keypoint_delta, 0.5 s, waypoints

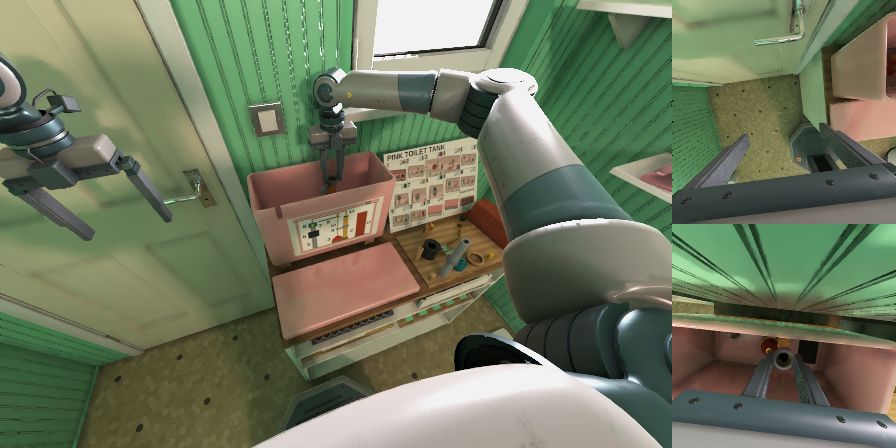R -12 439 593, -1 100 1, 95 0 30, 36. L -416 334 299, 0 100 0, 94 0 34, 128. Base. Head -20 48. Camera 1469, 0 75 67, 100 0 0

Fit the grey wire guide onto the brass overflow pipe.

R499527500510501503491501497 L500500500 B500500500
